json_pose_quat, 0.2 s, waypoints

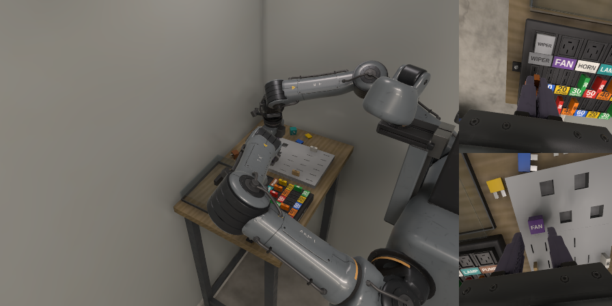R 621 -212 85, 0 1 -100, 11 -99 -1, 39. L 480 85 102, -1 -1 -100, 9 -100 1, 8. Base. Camera 21 652 948, 53 -55 -64, -76 -65 -7
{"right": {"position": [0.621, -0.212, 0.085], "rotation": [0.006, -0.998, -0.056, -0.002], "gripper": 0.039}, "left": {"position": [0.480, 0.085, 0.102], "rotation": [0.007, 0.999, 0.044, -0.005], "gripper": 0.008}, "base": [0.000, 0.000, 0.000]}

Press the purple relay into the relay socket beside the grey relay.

{"right": {"position": [0.625, -0.215, 0.084], "rotation": [0.000, -0.999, -0.049, 0.000]}, "left": {"position": [0.479, 0.086, 0.089], "rotation": [0.000, 0.999, 0.052, 0.001], "gripper": 0.000}}
